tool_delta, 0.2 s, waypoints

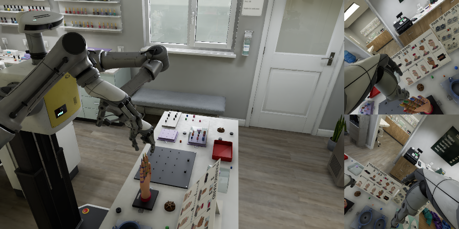R -155 379 608, 0 100 0, 97 0 -24, 104, tips 9 -10 133, 25 112 135, 7 113 135, -11 113 131. L -109 617 798, 7 100 -3, -97 7 22, 31, tips 13 -18 134, 16 -83 136, 6 -47 80, -11 -43 71. Base. Camera 951, 1 49 87, 100 -1 0

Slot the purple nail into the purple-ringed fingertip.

done
